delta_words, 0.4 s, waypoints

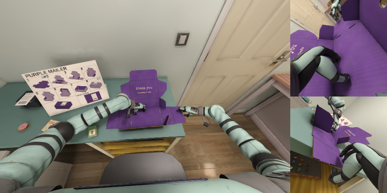R 264 622 354, -40 90 18, -81 -44 38, 25, tips 13 13 90, 13 65 91, 5 37 63. L -38 611 356, 0 100 0, -89 0 -45, 49, tips 14 -9 104, 17 -70 105, 3 -71 105. Base. Head -3 49. Camera 626, 0 77 64, 100 0 0

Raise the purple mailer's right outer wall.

R left 24 up 10 near 1 tipaway 0 open 1t501500500i500501500 L left 1 down 9 near 1 tipaway 0 open 5t499503500i500498500m500497500 B500500500
